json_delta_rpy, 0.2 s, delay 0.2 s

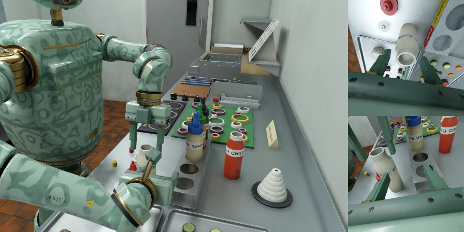R 488 -249 999, 0 95 -30, 100 0 -1, 72. L 431 -188 1032, -1 -20 -98, 100 -1 -1, 63. Base. Camera 648 -761 1387, -22 89 -39, 97 25 2

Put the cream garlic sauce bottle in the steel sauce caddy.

{"left": {"position": {"x": 0.0, "y": 0.4, "z": 0.0}, "grip": 0.31}}
